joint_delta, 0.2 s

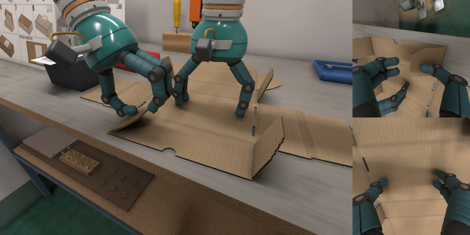R joints 104 41 -93 92 93 -70 4, 489 -53 18, 1 1 -100, 37 93 1, 102, tips 0 -61 145, 12 61 147, -12 55 146. L joints 91 58 -83 104 109 -57 -55, 426 63 33, -18 -44 -88, 33 82 -47, 38, tips 0 25 129, 12 -30 130, -12 -30 130. Torso joints 447. Base. Head 2 35. Camera 192 3 186, 82 3 -57, 4 -100 0

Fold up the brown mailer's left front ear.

R492494494494496505500499t500503501i500501500m500502500 L475496513488521516469503t500504501i500500500m500500500 T499 B500500500
